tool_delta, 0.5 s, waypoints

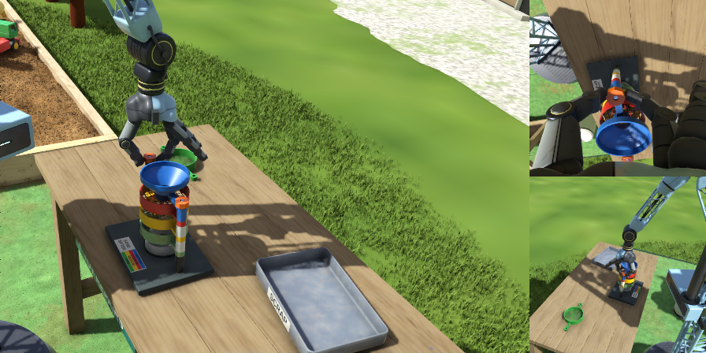R -202 672 1137, 0 100 0, 95 0 33, 26, tips 0 -29 175, 30 122 160, 0 20 177, -30 122 159. Base. Camera 1652, 6 52 85, 99 -12 0

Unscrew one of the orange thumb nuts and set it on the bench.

R499499500501500379484t500507498i500494506m500491497r500492506 B500500500
